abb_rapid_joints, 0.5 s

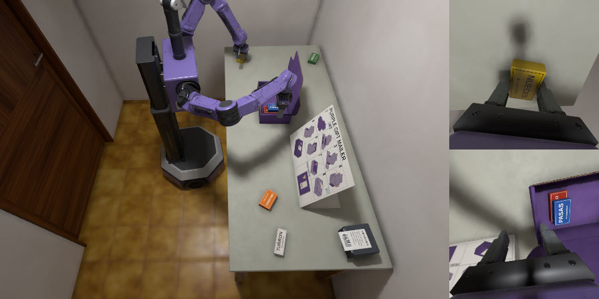R joints 133 51 51 94 -32 -104 75, 525 -300 156, 0 0 -100, 17 99 0, 66. L joints 152 5 -1 123 -44 -31 109, 456 327 22, 17 29 -94, -86 52 0, 53. Torso joints 618. Base. Camera 113 -1143 1193, 7 53 -85, 99 -16 -1
T_ROB_R: MoveAbsJ [133.0,51.3,51.4,93.8,-32.4,-103.9,75.2], vmax, fine, tool0;
T_ROB_R: g_MoveTo 66.0;
T_ROB_L: MoveAbsJ [152.3,5.5,-1.2,123.0,-43.8,-30.9,109.1], vmax, fine, tool0;
T_ROB_L: g_MoveTo 53.5;
Set_torso [617.9];
Set_base [0.0,0.0,0.0];

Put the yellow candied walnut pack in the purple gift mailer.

T_ROB_R: MoveAbsJ [133.1,51.4,51.4,93.9,-32.4,-104.0,75.3], vmax, fine, tool0;
T_ROB_L: MoveAbsJ [160.8,9.2,1.5,123.2,-37.3,-41.4,105.5], vmax, fine, tool0;
T_ROB_L: g_MoveTo 45.4;
